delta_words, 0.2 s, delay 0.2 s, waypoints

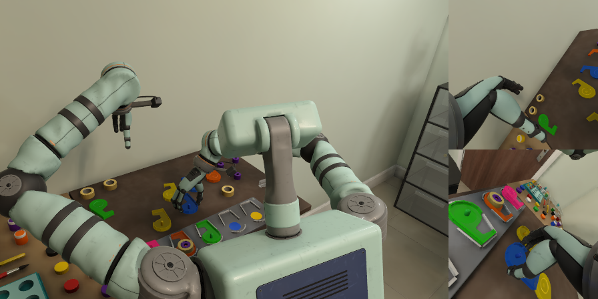R -63 653 821, 0 100 0, -83 0 -56, 44, tips 13 10 105, 18 67 105, 3 66 105. L -235 436 817, 0 100 0, 43 0 -90, 81, tips 13 10 103, 18 -89 104, 3 -90 105. Base. Camera 689, 3 49 87, 100 -6 0

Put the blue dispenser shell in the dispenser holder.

R right 34 up 28 near 13 tipaway 0 close 14t501518498i499489499m500493499 L right 0 tipaway 0 B500500500
